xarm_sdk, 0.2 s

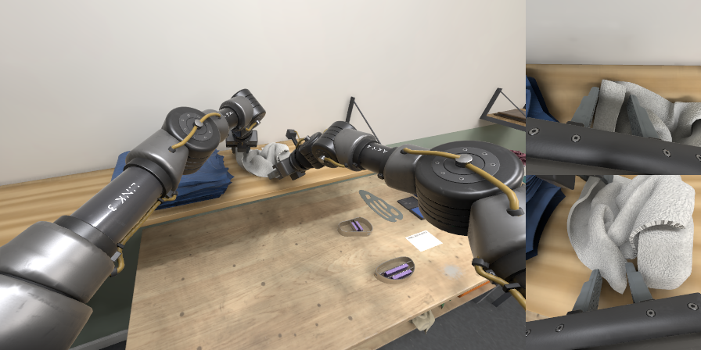R 725 163 499, 37 60 -70, 85 -53 0, 36. L 833 337 506, 54 31 -79, 42 -90 -6, 43. Base. Head 17 34. Camera 133 27 905, 79 25 -56, 30 -95 0
right.set_servo_cartesian([724.7, 162.9, 498.5, -180.0, -45.3, 58.2])
right.set_gripper_position(281)
left.set_servo_cartesian([833.1, 337.4, 506.3, -175.4, -37.9, 22.1])
left.set_gripper_position(329)
base.move(0.0, 0.0, 0.0)
head.move(17.3, 34.4)

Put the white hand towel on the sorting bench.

right.set_servo_cartesian([726.4, 162.3, 497.3, -179.9, -45.3, 58.1])
right.set_gripper_position(241)
left.set_servo_cartesian([833.0, 339.4, 508.6, -175.4, -37.9, 22.1])
left.set_gripper_position(302)
head.move(17.1, 34.4)
